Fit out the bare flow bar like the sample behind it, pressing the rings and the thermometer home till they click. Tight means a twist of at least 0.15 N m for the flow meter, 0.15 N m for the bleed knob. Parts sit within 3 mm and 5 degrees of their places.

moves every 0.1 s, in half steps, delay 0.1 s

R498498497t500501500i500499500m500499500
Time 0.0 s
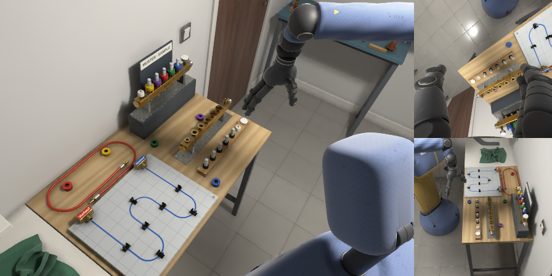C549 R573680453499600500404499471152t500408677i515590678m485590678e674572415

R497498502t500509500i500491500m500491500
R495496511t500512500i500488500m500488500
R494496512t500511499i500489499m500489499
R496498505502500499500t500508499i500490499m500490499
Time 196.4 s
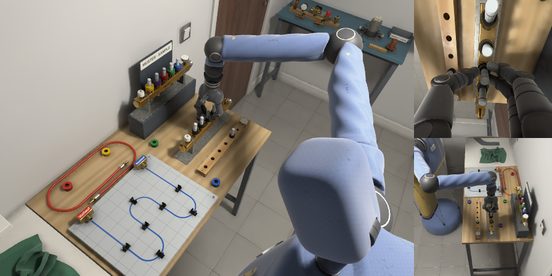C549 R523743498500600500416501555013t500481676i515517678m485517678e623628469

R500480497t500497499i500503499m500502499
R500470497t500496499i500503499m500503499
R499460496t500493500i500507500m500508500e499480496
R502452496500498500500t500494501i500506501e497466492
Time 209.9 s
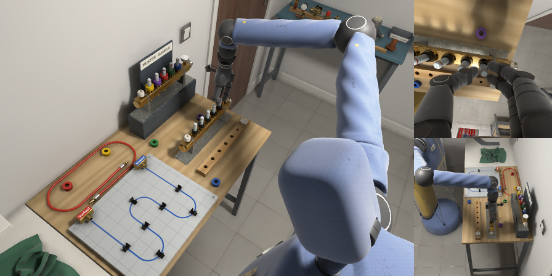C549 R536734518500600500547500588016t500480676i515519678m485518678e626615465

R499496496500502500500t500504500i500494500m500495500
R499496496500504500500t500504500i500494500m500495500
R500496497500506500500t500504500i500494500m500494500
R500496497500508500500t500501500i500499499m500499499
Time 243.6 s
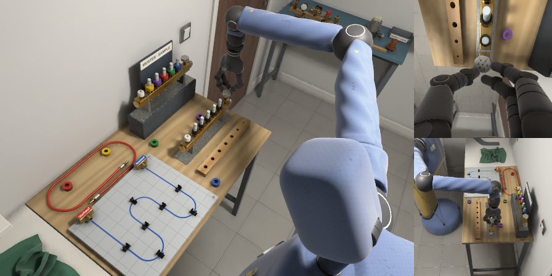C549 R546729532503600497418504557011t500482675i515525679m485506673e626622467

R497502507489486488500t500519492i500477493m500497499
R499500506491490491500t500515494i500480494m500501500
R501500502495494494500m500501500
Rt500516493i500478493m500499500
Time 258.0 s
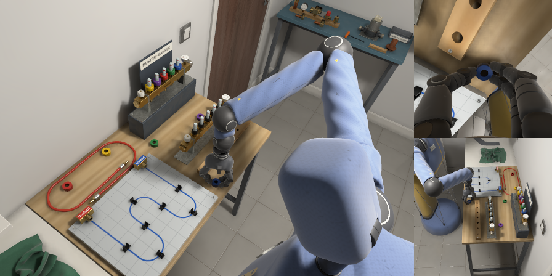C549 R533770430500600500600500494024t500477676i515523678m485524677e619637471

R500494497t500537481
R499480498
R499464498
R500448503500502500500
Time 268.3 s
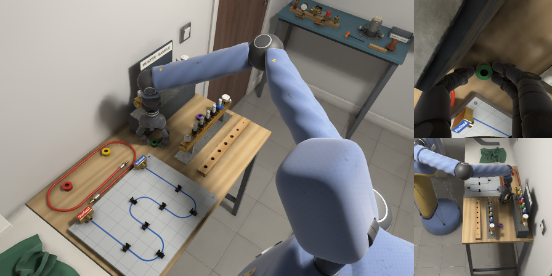C549 R463770479500600500600500504036t500470676i515529678m485530678e561637466

R500498497501496502500t500504500i500495500m500496500
R502496499500496500500t500504500i500495500m500496500
Rt500499500i500501500m500496500
R500496497500498500500t500506498i500495499m500496499
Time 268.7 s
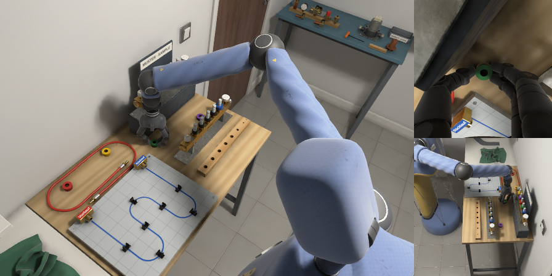C549 R463770479500600500600500506029t500473677i515525678m485526678e561637467

Rt500522491i500483494m500485495
Rt500530487i500477491m500480492
Rt500527488m500479492
Ri500478492
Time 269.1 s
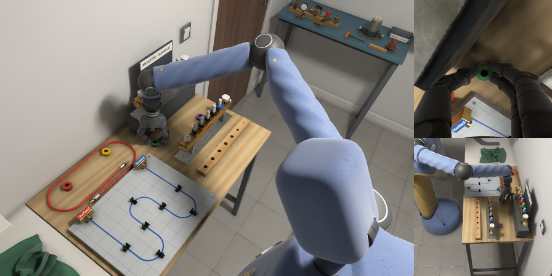C549 R463770479500600500600500507025t500476675i515524678m485525678e561637467

R498490497t500526489
R498474497
R503456498500502500500
R507440500500504500500
R519430506500506500500e522464499
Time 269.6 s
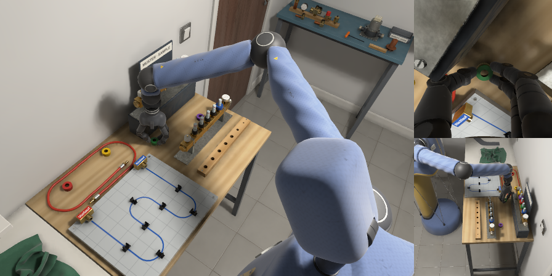C549 R464765479500600500600500506025t500477675i515523678m485524677e563634467

R538426515500510500500e538460502
R560426525500512500500
R579428534499514498500t500528487i500476491m500477491
R591428540499514498500t500531485i500473489m500474490
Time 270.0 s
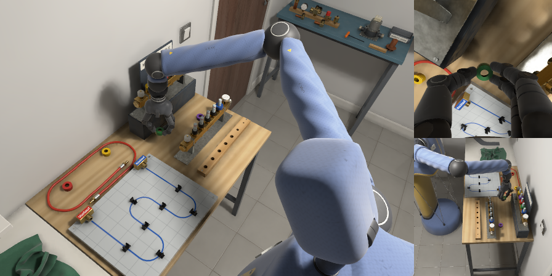C549 R470752482499600501600501501025t500477675i515523678m485524677e573625467

R594428541499514498500t500535483i500471488m500471488
R595432542499516498500t500536481i500470487m500470487
R597438541500516497500e586476497
R597448541500514497500e582480495
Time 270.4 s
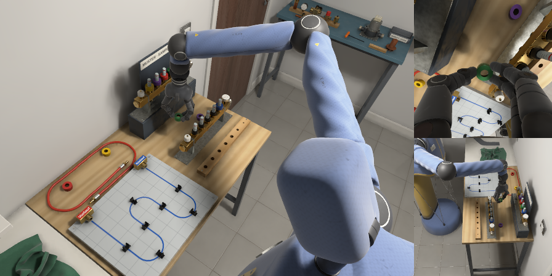C549 R492736492499600500599501488024t500477675i515523677m485524677e594619468

R595460540500514497500e578492495
R590474539499512498500e569502497
R580484536500510500500e562508497
R567490528502510499500e549508496
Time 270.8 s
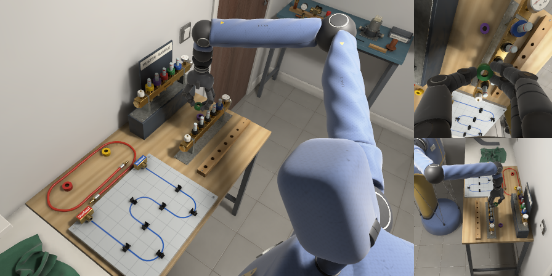C549 R513727501499600500598501478024t500477675i515523677m485524677e613616467

R555494522500508497500
R545494517
R535496514502502499500
R523498508502502499500
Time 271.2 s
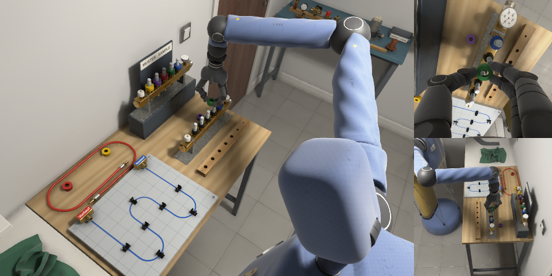C549 R526726507500600500596500473024t500477675i515523677m485524677e623617466

hold
R500496497
hold
hold
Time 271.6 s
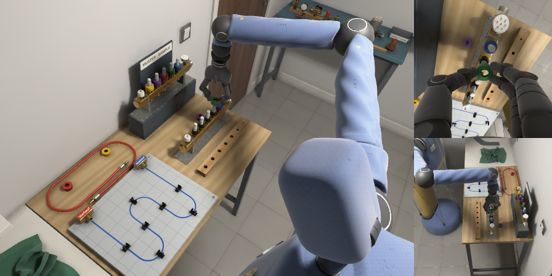C549 R529726509500600500596500472024t500477675i515523677m485524677e626617466

R500508497499500496500
R500522500499500491500
R499528498500500493500
R499524498
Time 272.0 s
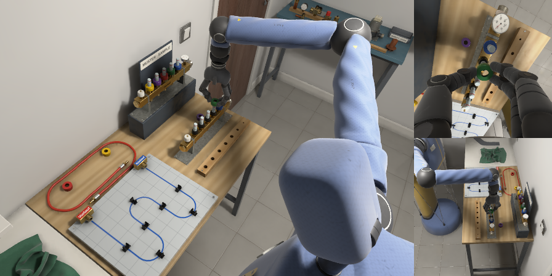C549 R529728509502600500596498472024t500477675i515523677m485524677e622618466

R502520496
R502520496
R500524497e489512505
R499526498
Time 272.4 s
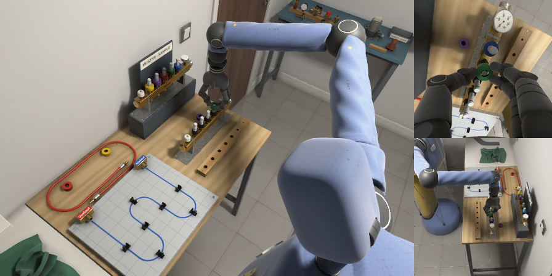C549 R529734509505600500596495472024t500477675i515523677m485524677e621620467

R499526496
R499526496
R500528497
R500530497
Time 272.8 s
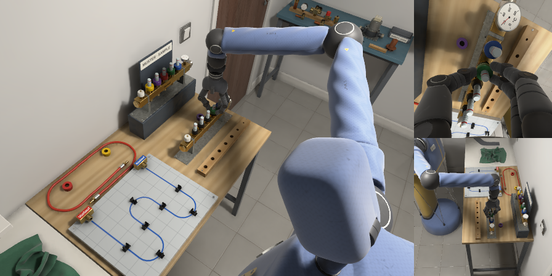C549 R529741509505600500596495472024t500477675i515523677m485524677e620623468

R500524497
R500526497
R500528497
hold
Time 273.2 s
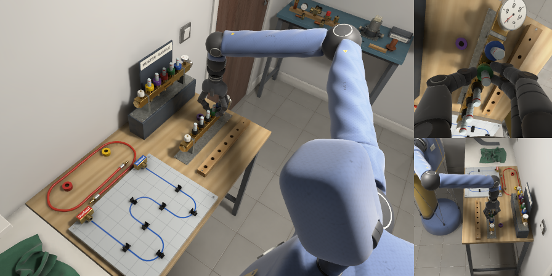C549 R529744509504600500596496472023t500478675i515523677m485525677e619624469

hold
R503518498
R503510498
R503500498
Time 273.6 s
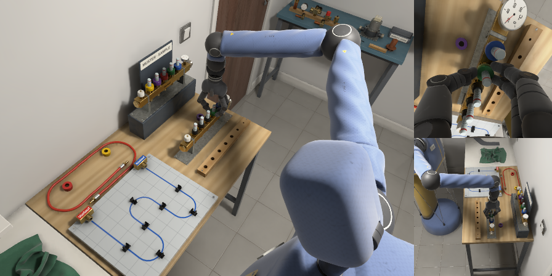C549 R529744509505600500596495472023t500479674i515524677m485526677e618625469

R502492496
R502492496
R502492496
hold
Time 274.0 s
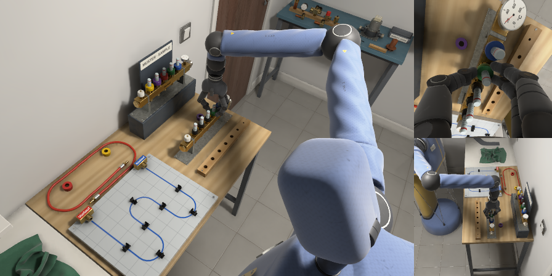C549 R529744509505600500596495472024t500478674i515524677m485525677e619624469

hold
Rt500519492i500484495m500484495
R500494497t500501500i500499500m500500501
Rt500499500i500501500m500501500
R500492497t500498500i500502500m500502500
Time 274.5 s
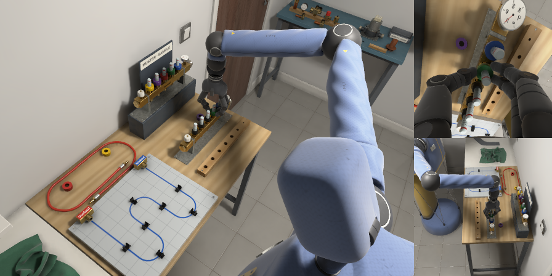C549 R529744509504600500596496472026t500477675i515525678m485526678e620624468

R500482497t500498499i500503499m500503499
R500470497t500494500i500507500m500506500e498486497
R499456496t500491501m500507500
R497446492m500504500
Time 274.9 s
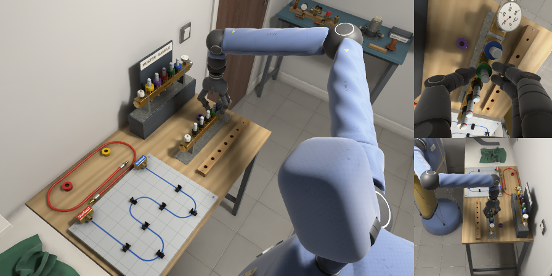C549 R529741509504600500596496472033t500473675i515529677m485530678e620622468

R485444479500504500500m500501500
R473450463500508500500
R457470440500512500500
R444486422500516500500e466486500
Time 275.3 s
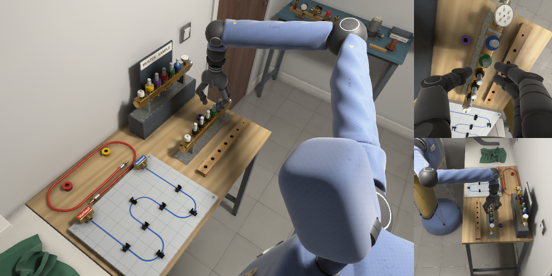C549 R526730505504600500595496469045t500466676i515533678m485534678e620618467

R434496409500520500500e448466496
R430498403501524502500e445470496
R427500400501524502500
R427504400501524502500
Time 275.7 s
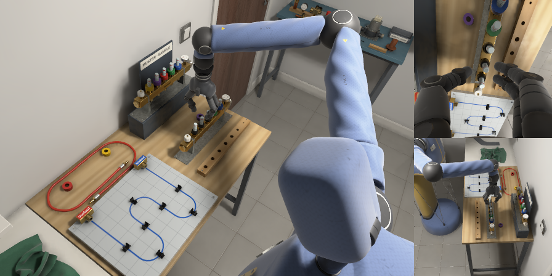C549 R514728490504600500590497457045t500466676i515533678m485533678e611611466

R427508400500524503500
R428510401500524503500e435508503
R428514401500524503500e426506500
R426514401500524503500e423512499
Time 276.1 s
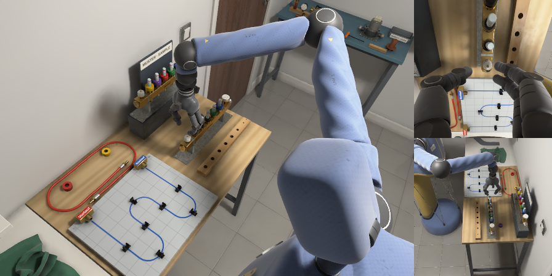C549 R496730466503600501580498439045t500466676i515533678m485533678e597612466

R419516406500524503500e413516496
R415518413500524503500e408518493
R405518423500524503500e400522488
R400518434500524503500e397524484
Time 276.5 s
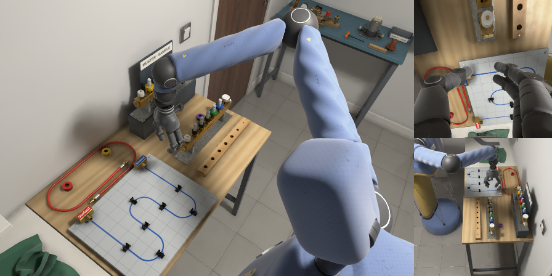C549 R479734446502600501567500426045t500466676i515533678m485533678e577613465

R394518443500524503500e396526479
R390518451500524503500e395528475
R385518457502524503500e394530470
R384516463502524503500e395532465
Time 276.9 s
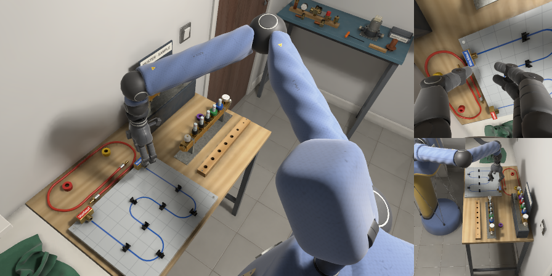C549 R456739434501600500552500415045t500466676i515533678m485533678e553618460

R383518469502524503500e399532460
R384516473501524504500e400532454
R382516474501524504500
R382514474502524503500
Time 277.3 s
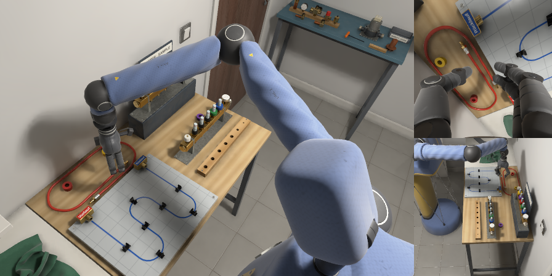C549 R430743427500600501535500406045t500466676i515533678m485533678e530624450

R384516473502522503500e402526433
R386516476502522503500e404510422
R393516479504522505500e409518423
R402516480504520505500e417534427
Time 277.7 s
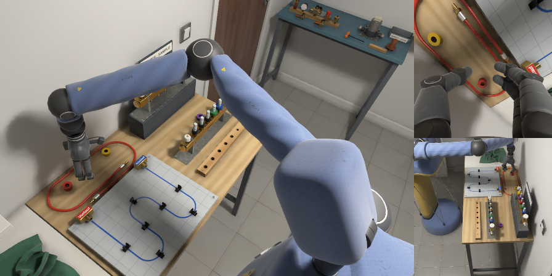C549 R404748421500600501518501402045t500466676i515533678m485533678e508628435

R422530485501518504500
R443542489501516504500
R466548495502510503500
R483546497
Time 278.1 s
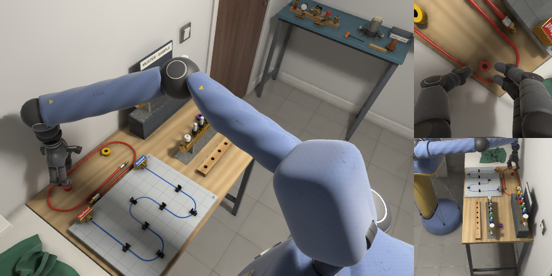C549 R386755418498600501504501400045t500466676i515533678m485533678e493637422

R496540498
R502528499501500502500
R503514500
hold
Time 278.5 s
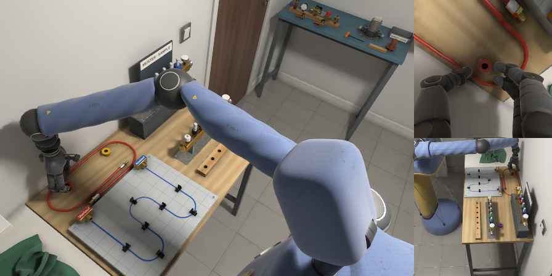C549 R384764417498600502502502400045t500466676i515533678m485533678e490644419

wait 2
R500498497
hold
R502498499
R502498499
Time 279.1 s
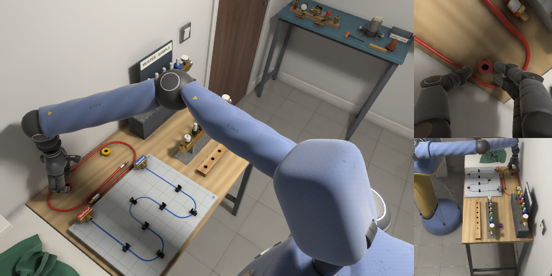C549 R384764417498600502502502400045t500466676i515533678m485533678e490644420

hold
hold
R504510495
R505522494
R504524495
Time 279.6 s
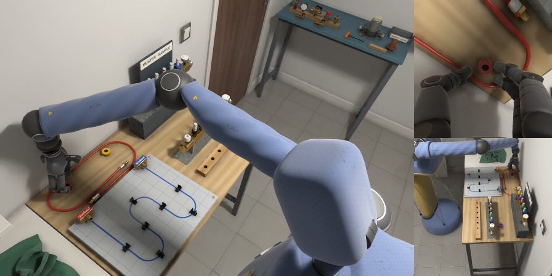C549 R384765417498600502502502400045t500466676i515533678m485533678e491645420

R500518497
R500510497
hold
hold
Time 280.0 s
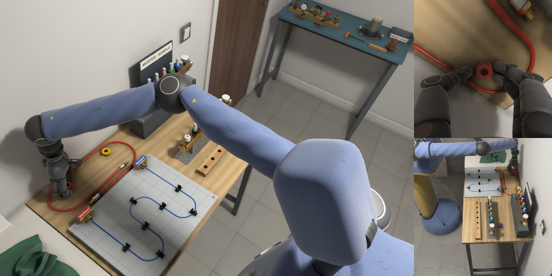C549 R385770417498600502502502400045t500466676i515533678m485533678e490648420

R502496496500502500500t500503500i500496500m500497500
Rt500504500i500495500m500496500
R502496499m500496500
R502496499500498500500t500504500i500495500m500496500
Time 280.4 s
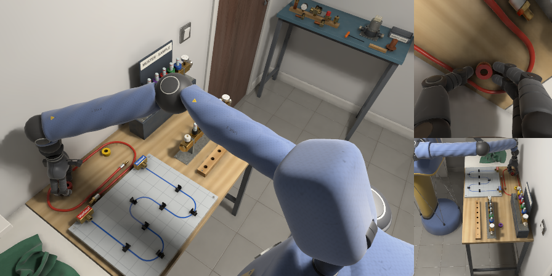C549 R385770417498600502501502400039t500468676i515529678m485531678e490648420

Rt500504500i500496500m500496500
R500498497500498500500i500496500m500496500
R500498497500498500500t500504500i500495500m500496500
R500498497500498500500m500496500
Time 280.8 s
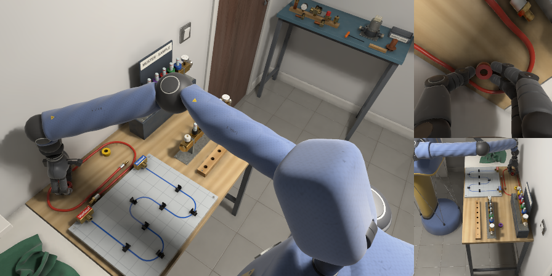C549 R385770417497600501503501400031t500472676i515525678m485526678e490647420

Rt500499500i500501500m500500501
Rt500513495i500490496m500490497
Rt500528488i500478491m500479492
Rt500538481i500469487m500470487
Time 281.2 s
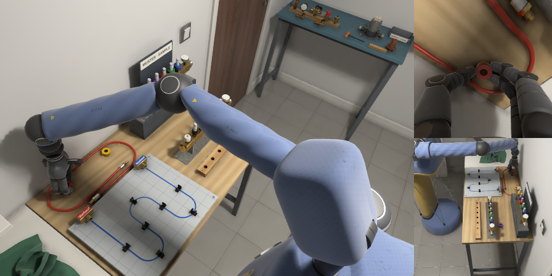C549 R385770417497600501503501400026t500475675i515523677m485524678e490647420

R500494497
R500482497i500469487m500470487
R502466499
R506448501500498500500e500470497
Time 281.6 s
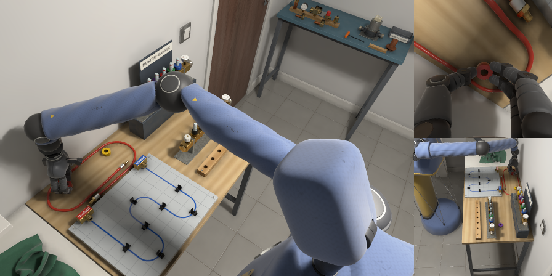C549 R385768417497600501503501400024t500477675i515523677m485523677e491647420

R515438504500494500500e509460506
R537440517500492500500e531458529
R562452534500490500500e551460550
R584462551499488498500
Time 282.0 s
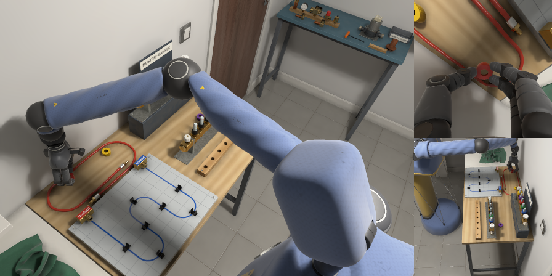C549 R391756420497600502508502400024t500476675i515523677m485523677e495637425

R598470557499488498500
R604472558499488498500
R605472560500486497500
R605472560499486496500e586470554
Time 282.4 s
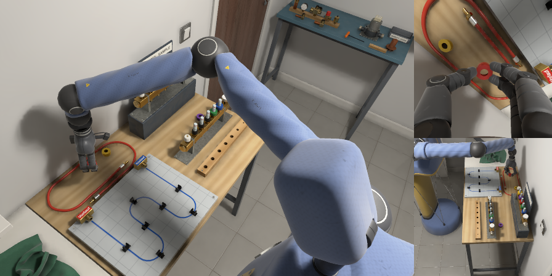C549 R411749433497600502517502402024t500476675i515523677m485523677e514629440

R605472560498486497500e591468550
R605472560499486498500e594472548
R606472561500488497500e593476543
R606472561500488497500e594476538
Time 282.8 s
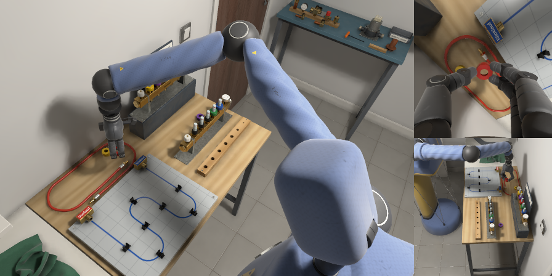C549 R435744447497600501528502404024t500476675i515523677m485523677e536621453

R603472561499486498500e593478533
R602472559498486497500e594480528
R605470560500486497500e595482525
R604472558500488497500e594484521
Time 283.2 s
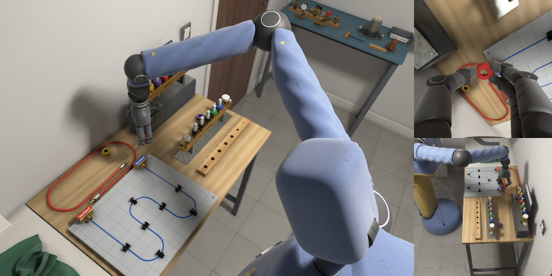C549 R458738460498600501538501407024t500476675i515523677m485523677e559615460

R605472560500488497500e593484516
R603472561500486497500e595486512
R603470561499486498500e593488509
R602470559499486498500e591490506
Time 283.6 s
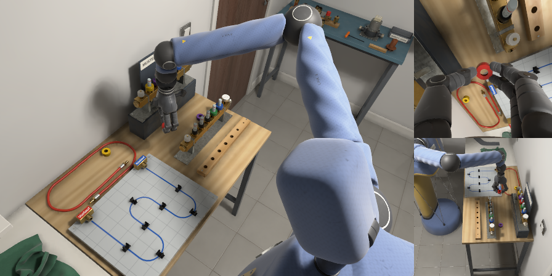C549 R481733474499600501547501412024t500476675i515523677m485523677e581610464

R601472558500488497500e588494503
R596478554500488497500e580498501
R591482550500488497500e573500499
R579484544500490497500e560502498
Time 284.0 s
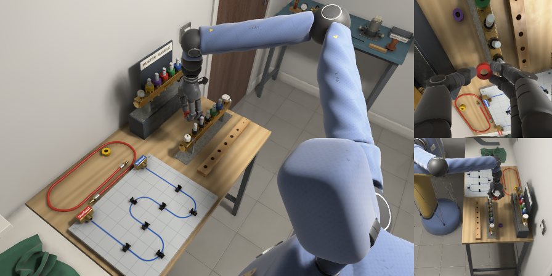C549 R503728487499600500555501417024t500476675i515523677m485523677e602608465

R570488538500492497500e552502497
R556492533502494499500
R549494526502494499500
R539496519
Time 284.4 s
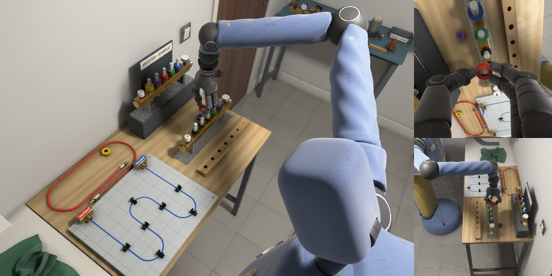C549 R517726496499600500560501420024t500476675i515523677m485523677e616608464

R527496513499498498500
R514496505
hold
hold
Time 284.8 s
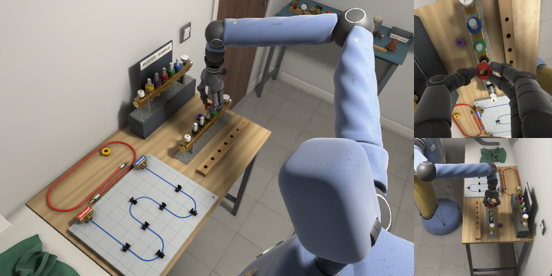C549 R522726499500600499562500421024t500476675i515523677m485523677e620609464

hold
R500496497
hold
R500494497
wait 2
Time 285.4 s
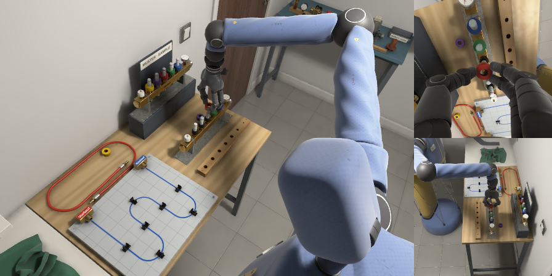C549 R522726499500600500561500421024t500476675i515523677m485523677e620609464

hold
R499510496498500501500
R501522494495500504500
R502526496
R502524499
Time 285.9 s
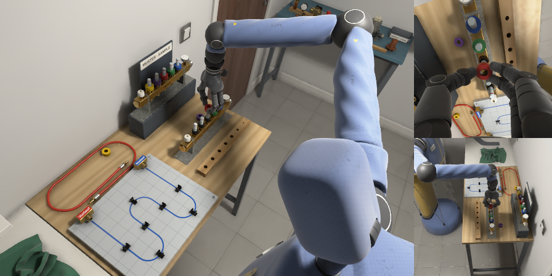C549 R522728499500600499562499421024t500476675i515523677m485523677e621610464

R500520497t500534483m500470486e489510505
R499520496
R498522494500500500500
R499526496e498534511
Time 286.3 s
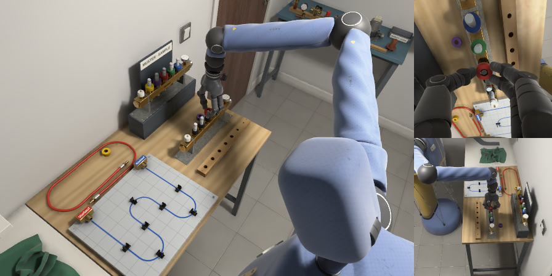C549 R522734499499600497562499421024t500476675i515523677m485523677e620612465

R500528497e502546513
R500530497e501542512
R500530497e496528508
R499528496
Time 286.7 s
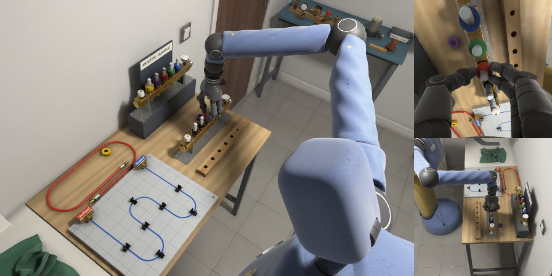C549 R522740499499600497561498421024t500476675i515522677m485523677e620620467

R499522496
R500526497t500536481i500470487m500472488
R500526497
R500524497
